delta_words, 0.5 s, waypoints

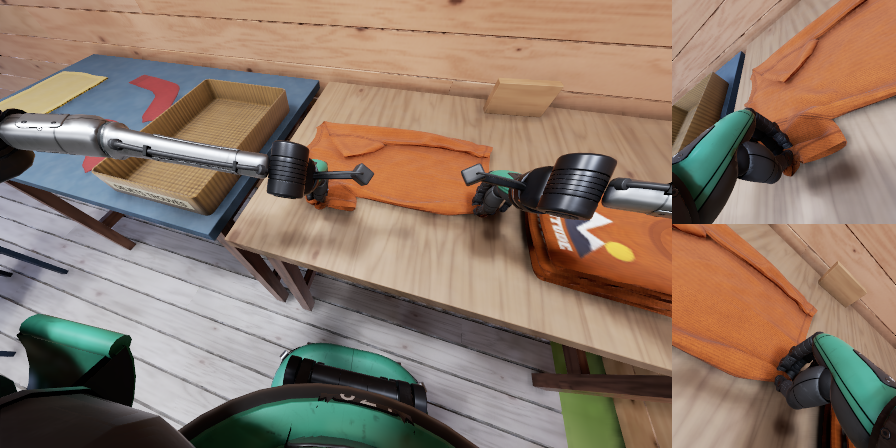R 294 402 289, 1 100 2, 31 -2 95, 0, tips 17 46 121, 21 60 126, 4 58 125, -12 54 122, -28 56 109. L -50 402 333, 1 100 3, -5 3 -100, 0, tips 18 -48 120, 21 -60 126, 4 -53 123, -13 -53 122, -28 -55 110. Base. Head 11 46. Camera 1218, -3 84 55, 100 4 0

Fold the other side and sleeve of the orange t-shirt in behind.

R right 2 up 6 away 3 tipnear 2 tipleft 1 open 1t501521489i499481493m500491496r500499500l500499500 L right 1 up 13 away 5 tipaway 0t501480490i498521492m500505498r500502499l501502500
